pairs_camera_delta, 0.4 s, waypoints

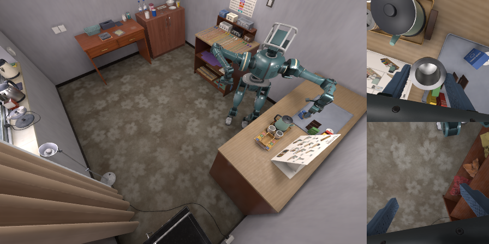R 415 -343 1513, 3 54 84, 95 23 -18, 110. L 1059 -65 1277, 4 54 84, 75 -57 33, 61. Base. Camera 1298, -3 -54 -84

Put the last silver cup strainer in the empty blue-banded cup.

R: position x=+0 y=+0 z=+0 | L: position x=-148 y=+13 z=-17 rotation rx=-0.4 ry=+0.0 rz=+0.1 grip=-4 | base forward=+0 left=+0 turn_left=+0.0
